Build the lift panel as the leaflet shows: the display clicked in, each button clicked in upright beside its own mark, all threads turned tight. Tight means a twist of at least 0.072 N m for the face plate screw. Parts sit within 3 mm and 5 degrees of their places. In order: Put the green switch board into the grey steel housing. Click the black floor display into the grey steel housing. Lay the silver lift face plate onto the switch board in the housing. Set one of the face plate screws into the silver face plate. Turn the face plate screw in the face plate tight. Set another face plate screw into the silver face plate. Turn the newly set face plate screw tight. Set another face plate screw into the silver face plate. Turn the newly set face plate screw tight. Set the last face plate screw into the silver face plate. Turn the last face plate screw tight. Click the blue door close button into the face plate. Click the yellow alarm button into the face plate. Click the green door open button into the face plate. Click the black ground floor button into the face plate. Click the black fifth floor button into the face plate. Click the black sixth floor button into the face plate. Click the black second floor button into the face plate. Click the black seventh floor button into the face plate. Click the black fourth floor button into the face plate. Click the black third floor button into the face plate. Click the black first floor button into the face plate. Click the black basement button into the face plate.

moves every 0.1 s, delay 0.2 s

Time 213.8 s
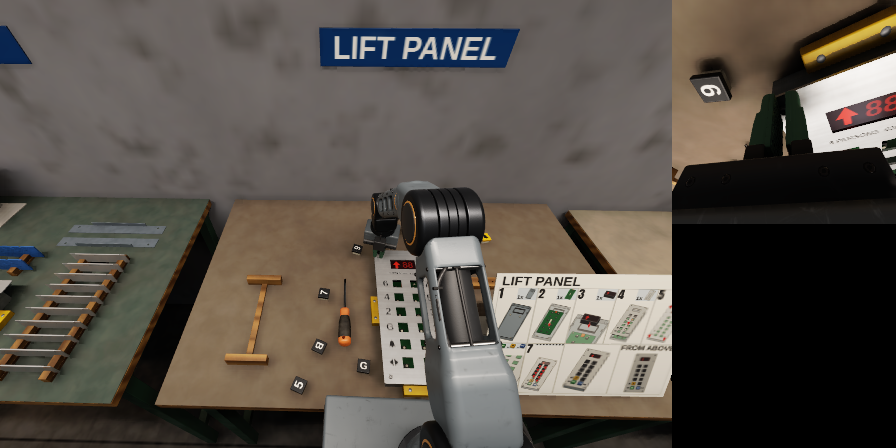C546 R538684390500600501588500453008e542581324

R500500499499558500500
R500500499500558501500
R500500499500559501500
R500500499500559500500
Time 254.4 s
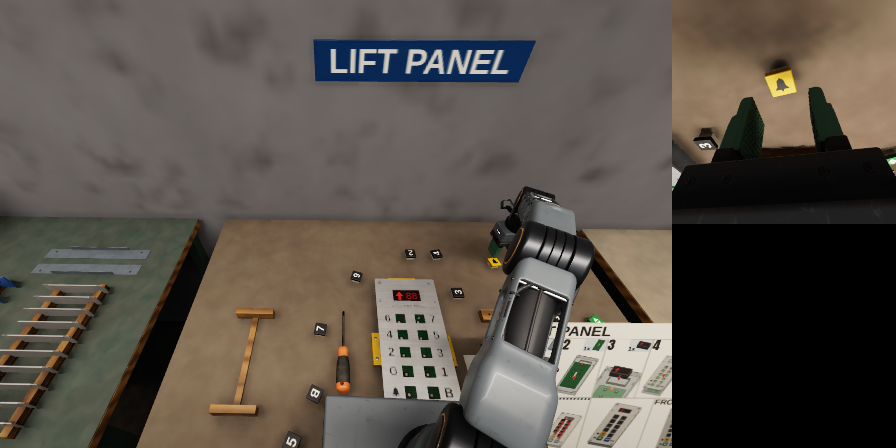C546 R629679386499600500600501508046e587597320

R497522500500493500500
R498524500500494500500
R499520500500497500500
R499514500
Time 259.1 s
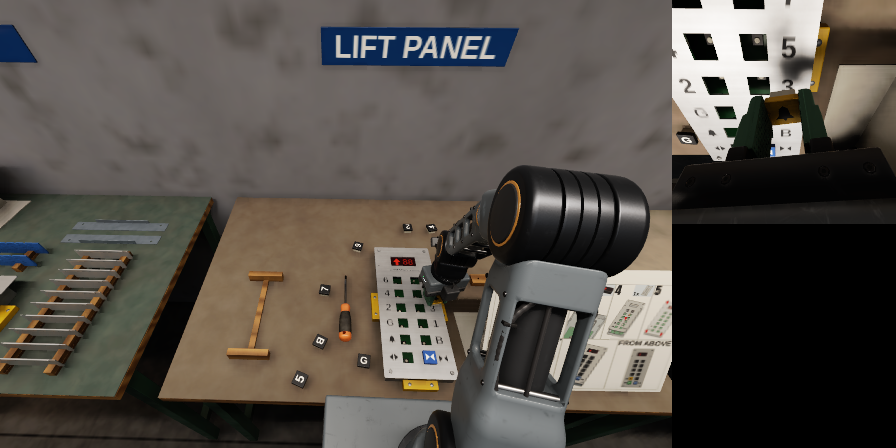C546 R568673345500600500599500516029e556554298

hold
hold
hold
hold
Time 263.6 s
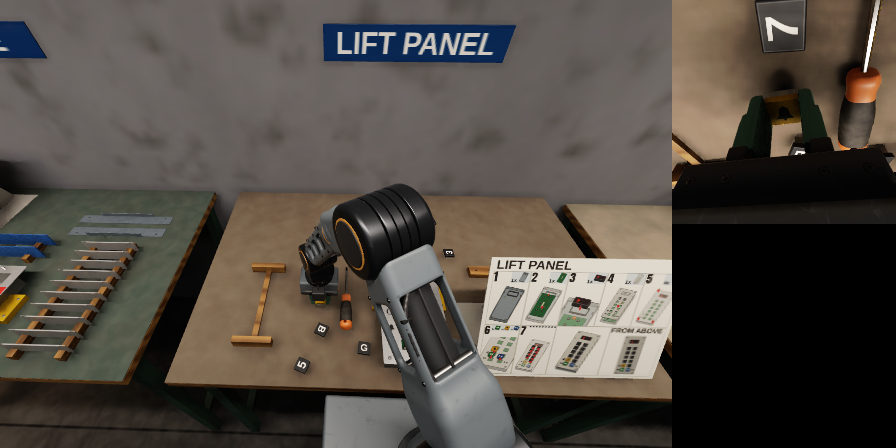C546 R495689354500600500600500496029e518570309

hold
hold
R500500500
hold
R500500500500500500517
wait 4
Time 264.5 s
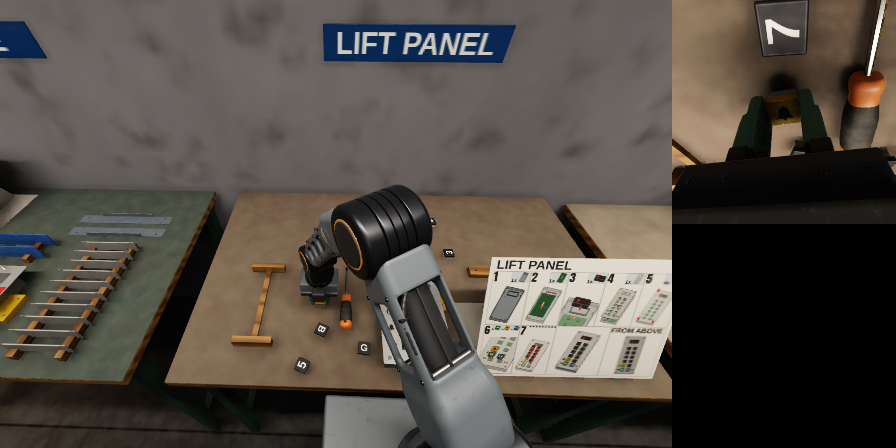C546 R495690354500600500600500496029e518571310

hold
hold
hold
hold
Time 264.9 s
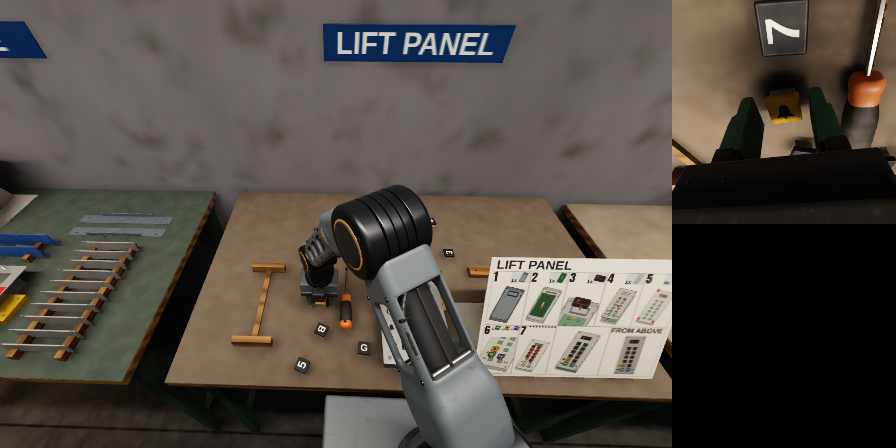C546 R495690354500600500600500496046e518571310

hold
R500491500
R500481499
R501475499
R501474500
R500483500
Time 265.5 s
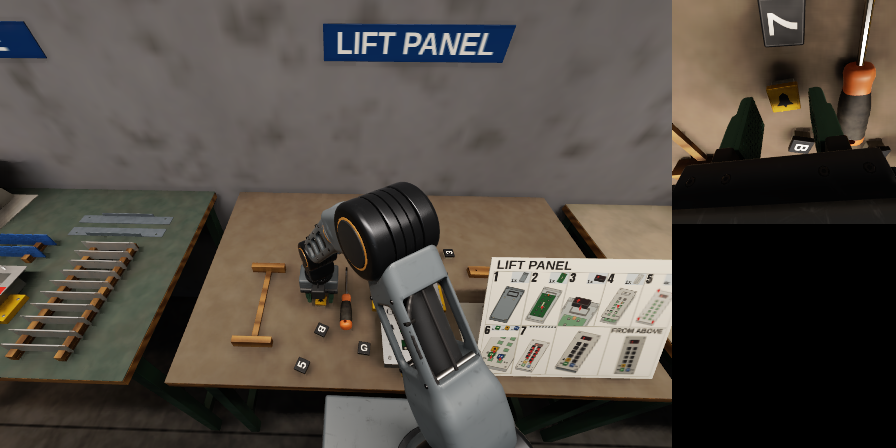C546 R495683354500600500600500496046e519566307

R500494500
hold
hold
R500501499
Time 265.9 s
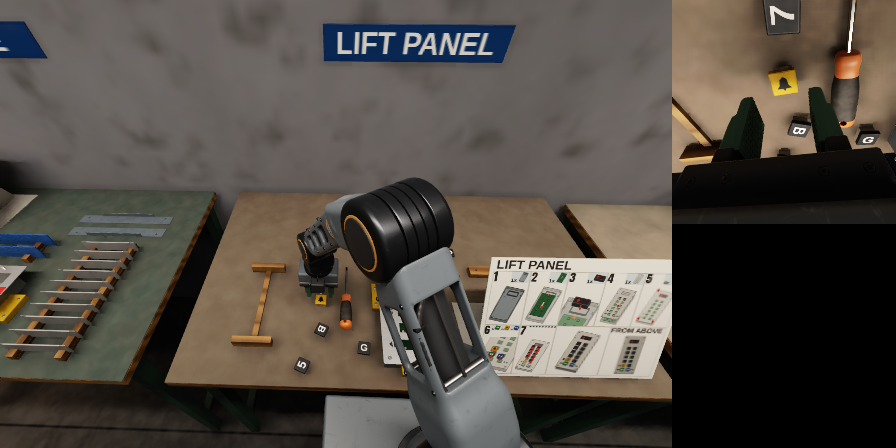C546 R495679354500600500600500496046e521564304

R499501499
hold
hold
hold
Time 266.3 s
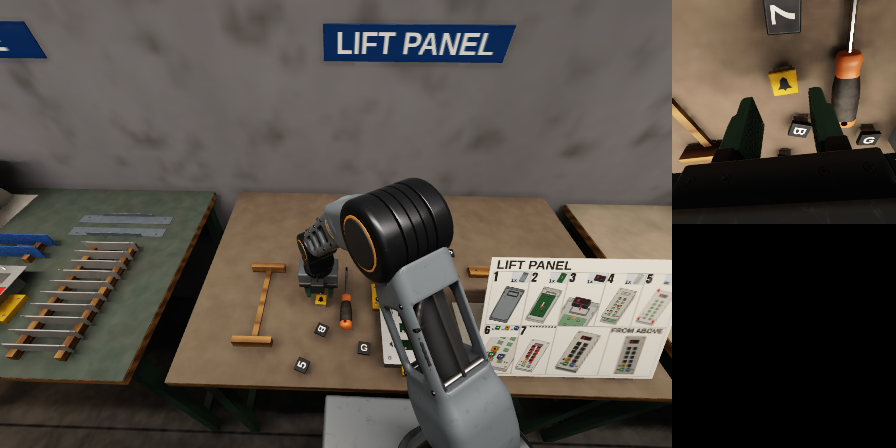C546 R495679354500600500600500496046e520564305

R500512501
R501523501500501500500
R501525501
R500519500
R500512500
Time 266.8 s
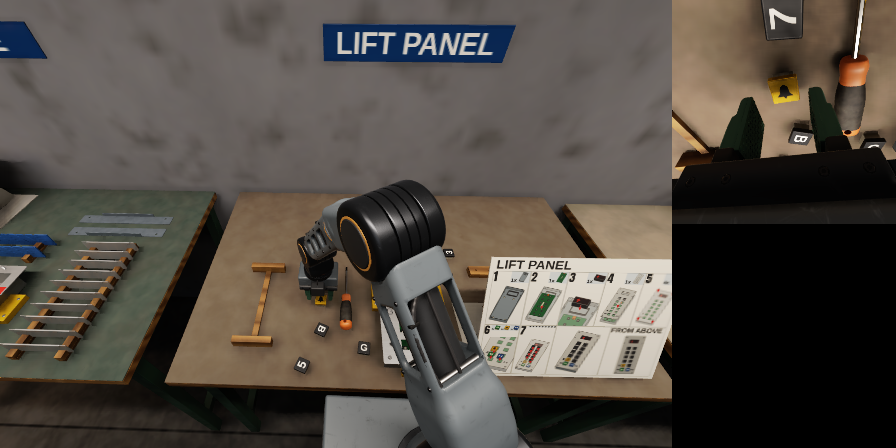C546 R495685354500600500600500495046e519569308

R500508500
hold
hold
hold
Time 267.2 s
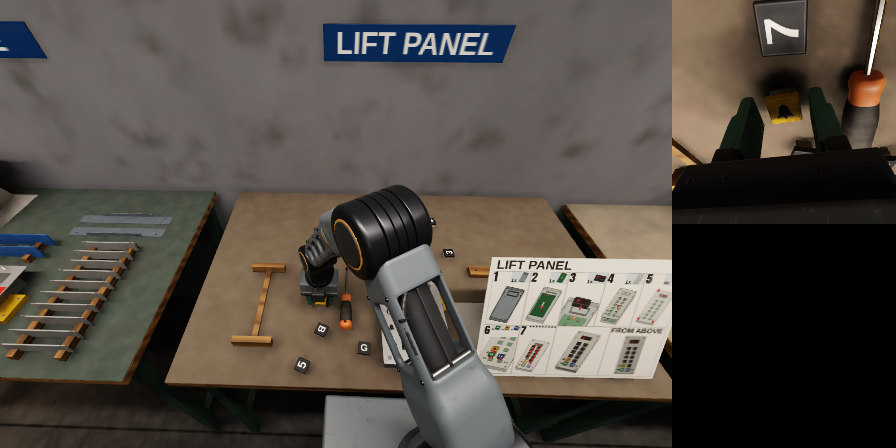C546 R495691354500600500600500495046e518571310

hold
R500500500500500500460
R500500500500500500460
R500500500500500500460
hold
R500500500500500500462
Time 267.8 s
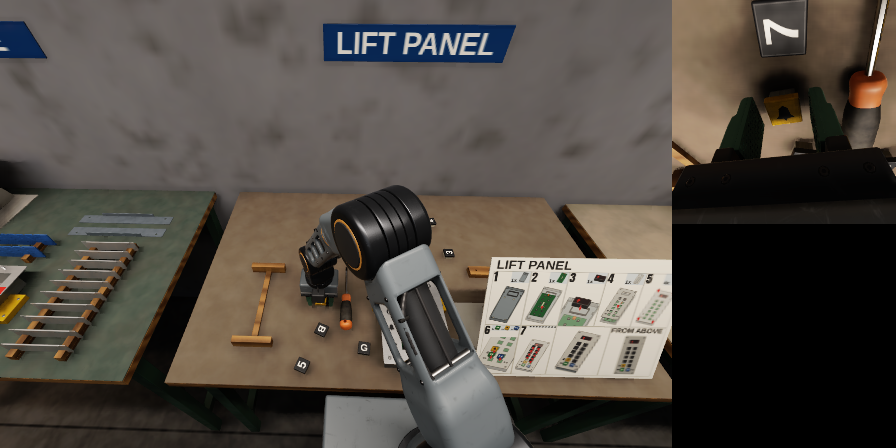C546 R495690354500600500600500495038e518571310

hold
R500498500
R500490500
R502481499
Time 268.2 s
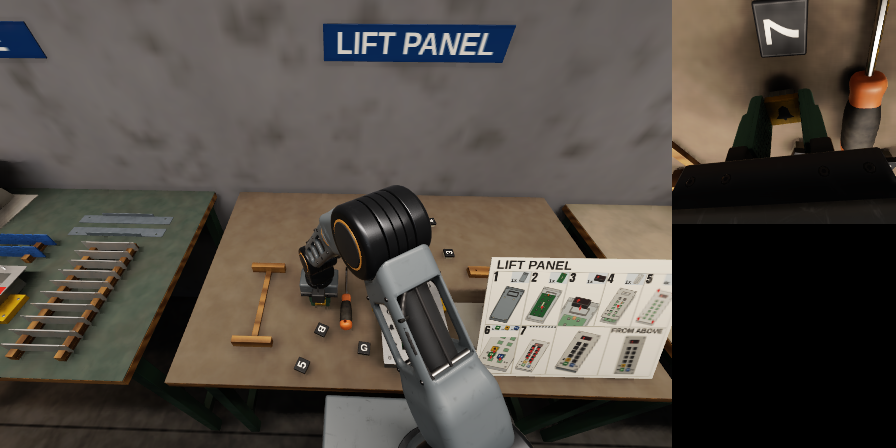C546 R495690354500600500600500495029e518571310

R507473497
R515470494
R529478488
R543488482
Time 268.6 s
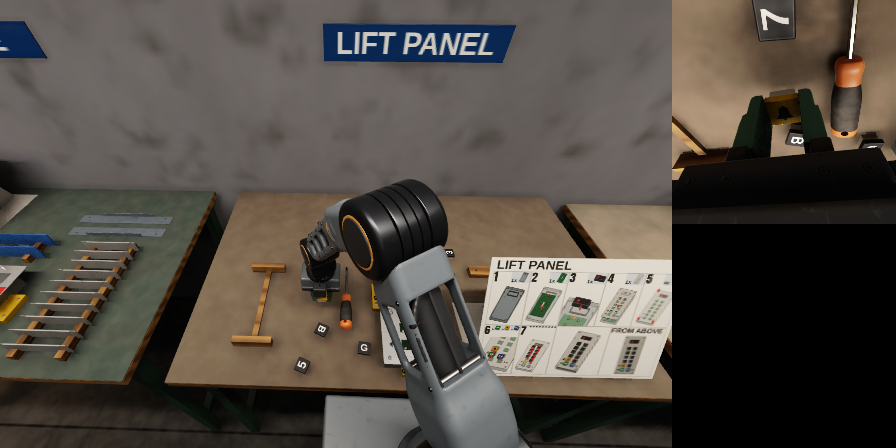C546 R498680352500600500600500495029e522563304

R550496479
R553499478
R554501477
R553501478
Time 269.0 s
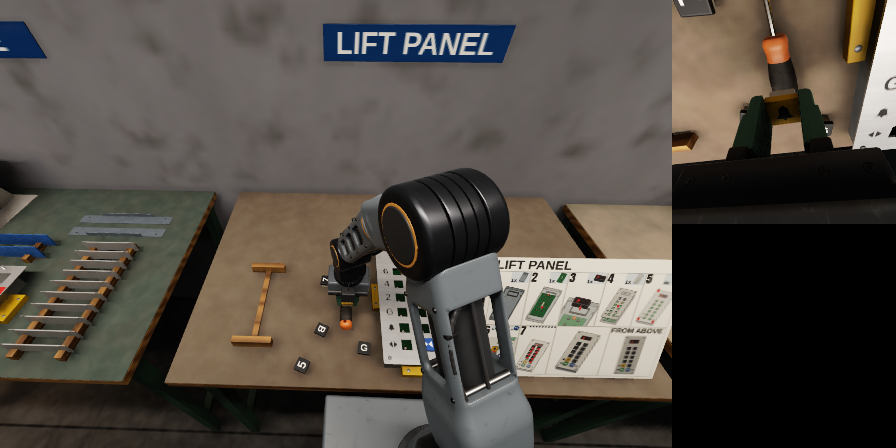C546 R518676344500600500600500495029e533555299

R552500478
R550500479
R539501484
R525501490
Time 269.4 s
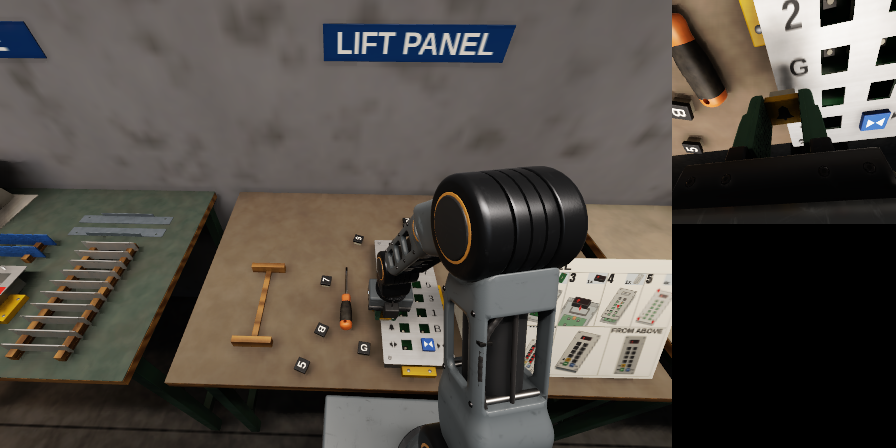C546 R541676334499600500600501495029e544551294

R512500495499499499500
R504500499
hold
hold
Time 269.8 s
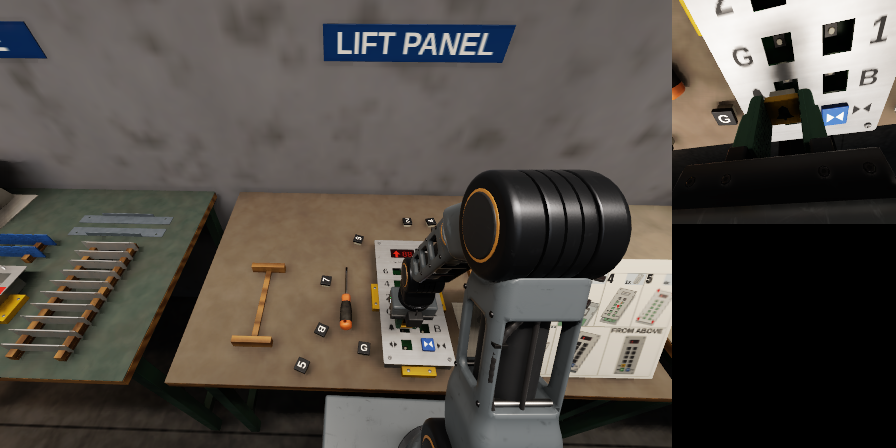C546 R548676331500600500600500496029e547550293

R500494500
R496490501
R477493508
R456499518
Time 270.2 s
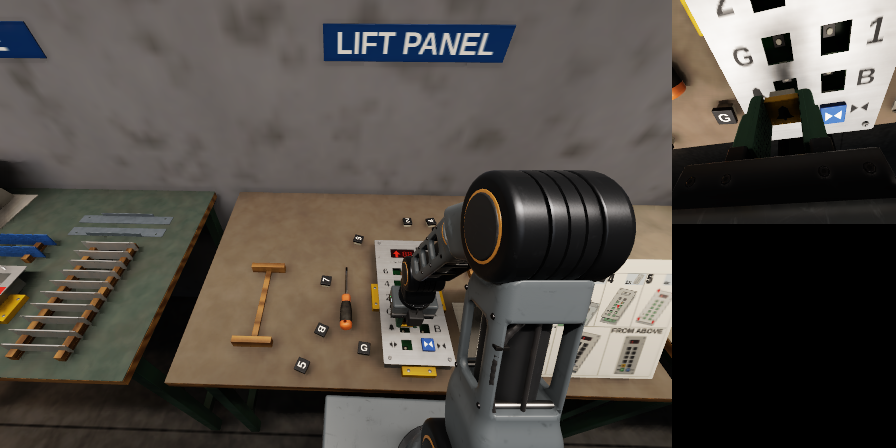C546 R547674331500600499600500496029e547549291

R443501523500500500500
R439501523
R438501523
R438502524
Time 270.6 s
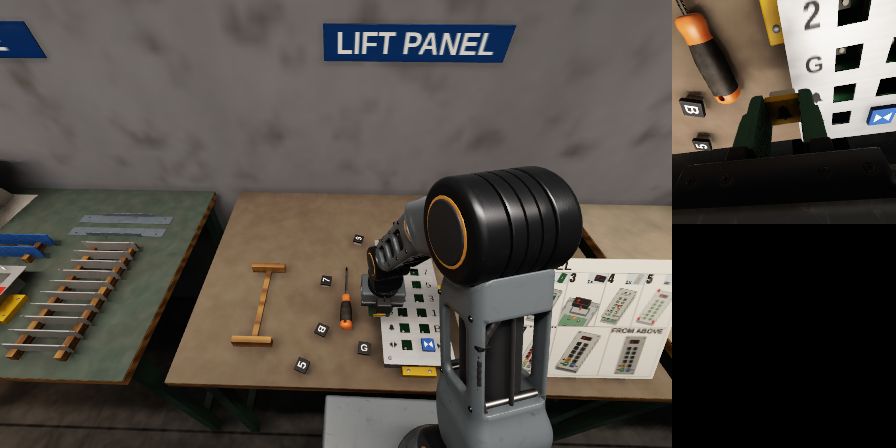C546 R525674340501600500600499496029e536553295

R438502524
R440501523
R452500518
R467501513
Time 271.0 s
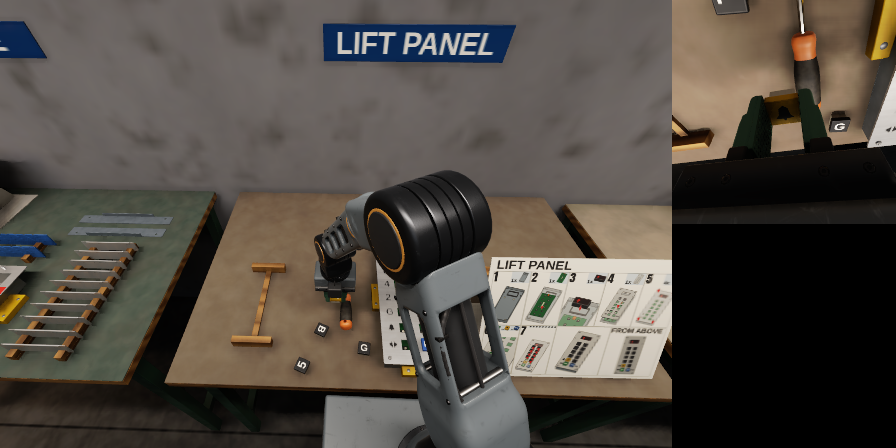C546 R499675350501600499600499496029e523560301

R484501507
R495500502
hold
hold
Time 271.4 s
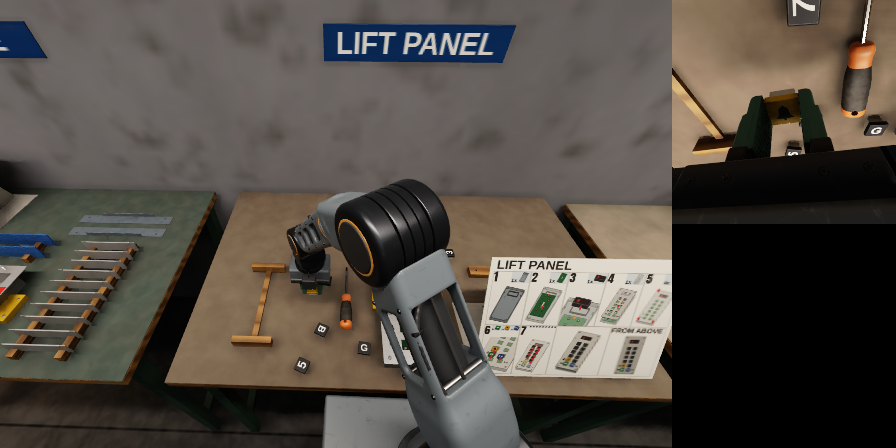C546 R490675354501600500600499496029e519564303

R500509500
R500518500
R500524501
R500524501
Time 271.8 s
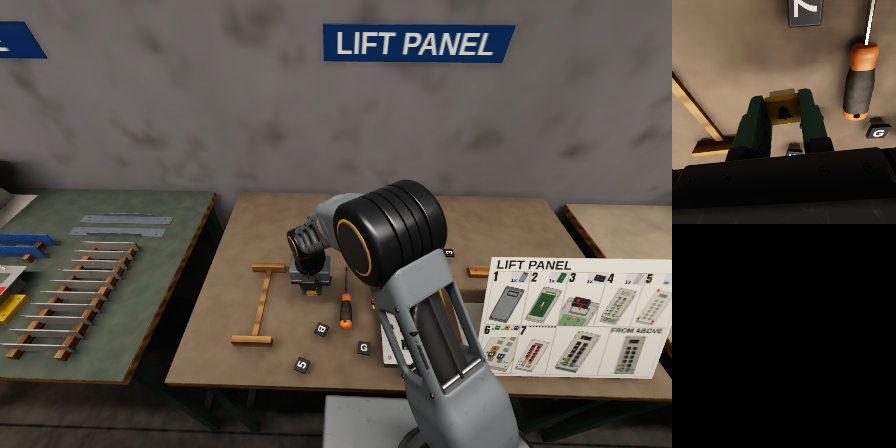C546 R490679354501600500600499496029e518566305

R501518500
R501510500
R500506500
R500505500
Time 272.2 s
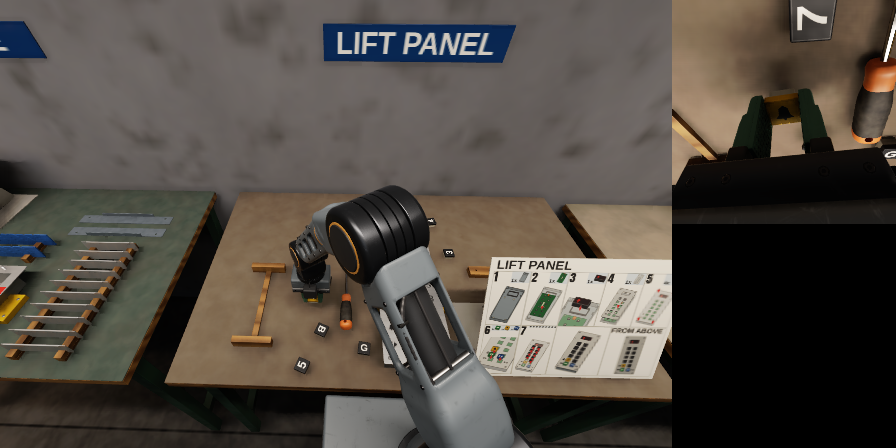C546 R490687354501600500600499496029e516570308

R500505500
R500504500
R500504500
R500504500
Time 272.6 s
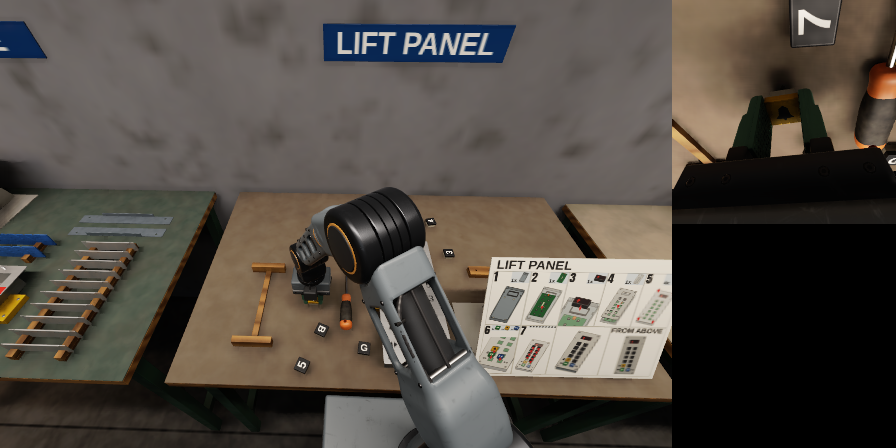C546 R490689354500600500600500496029e516571309

hold
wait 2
R500500499500500500517
hold
R500500500
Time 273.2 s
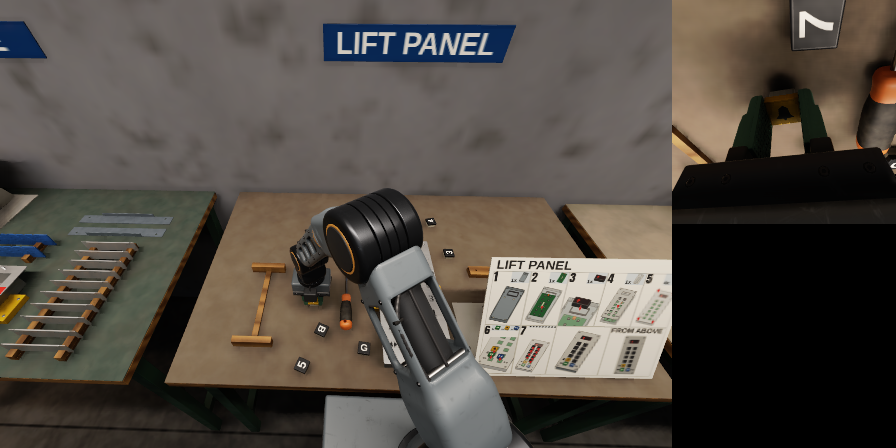C546 R490690354500600500600499496029e515572310

hold
hold
hold
hold
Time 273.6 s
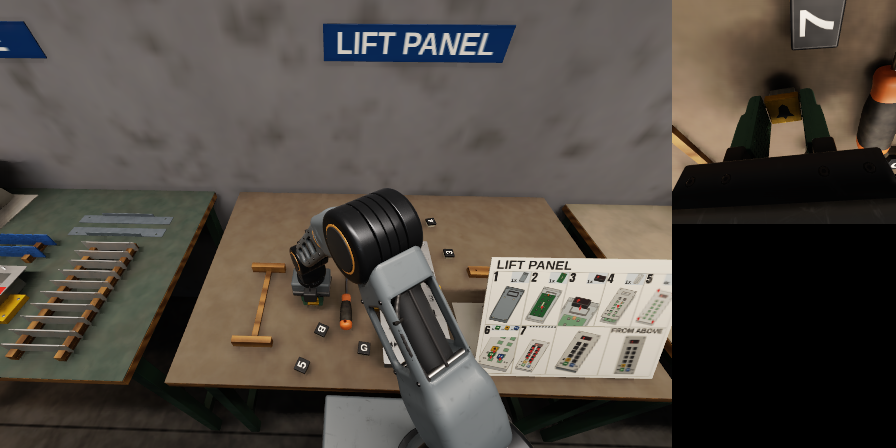C546 R490690354501600500600499496040e515572310

hold
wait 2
R500491500
R500481500
R501474499
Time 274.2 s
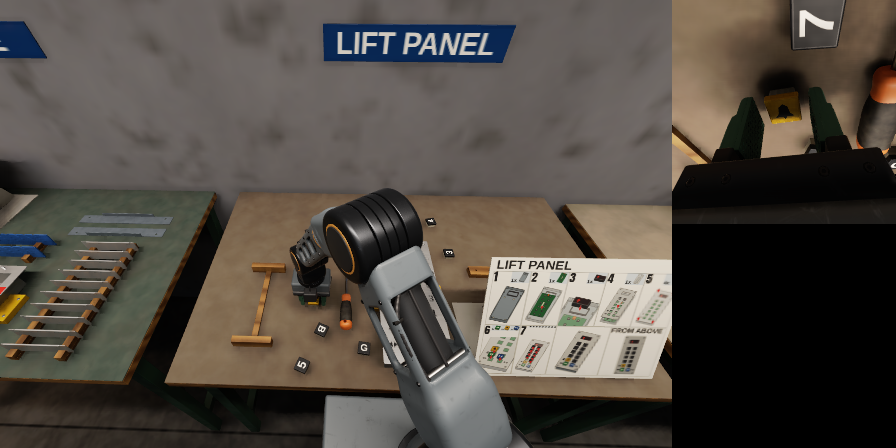C546 R490689354501600500600499496046e516571309

R501474500
R500483500
R500494500
hold
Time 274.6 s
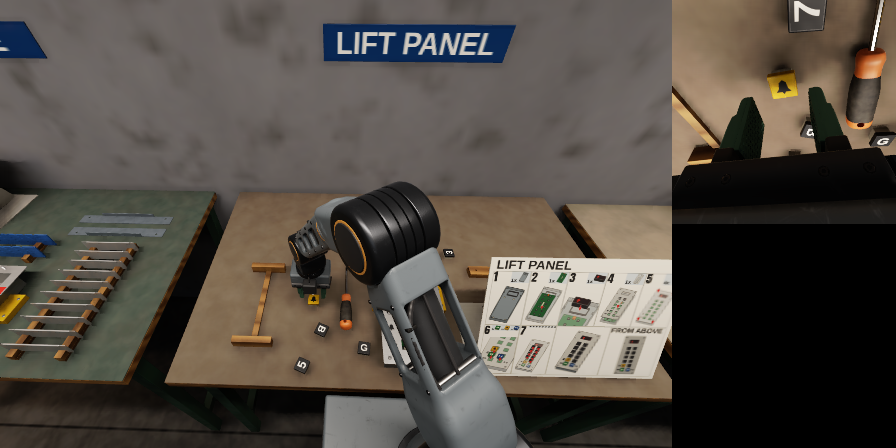C546 R490679354500600500600500496046e518565305

hold
R499500500
R499501499
hold
R500500500
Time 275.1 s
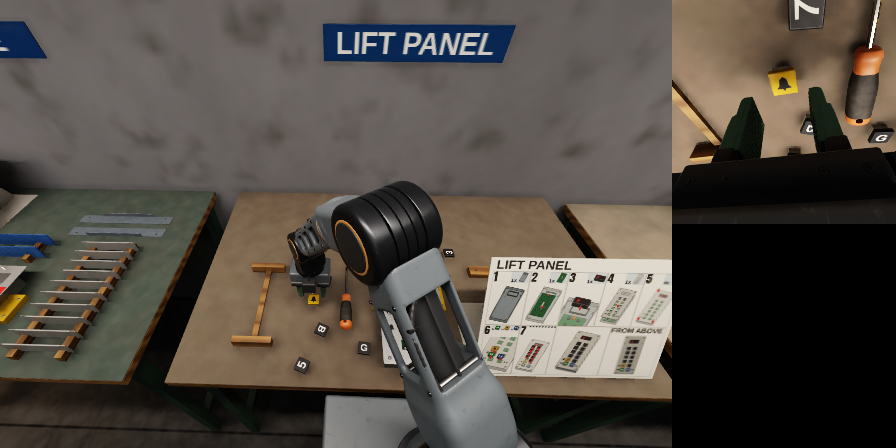C546 R490679354501600500600499496046e518565305

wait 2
R500512500
R500523501
R500525501500501500500
R501520500
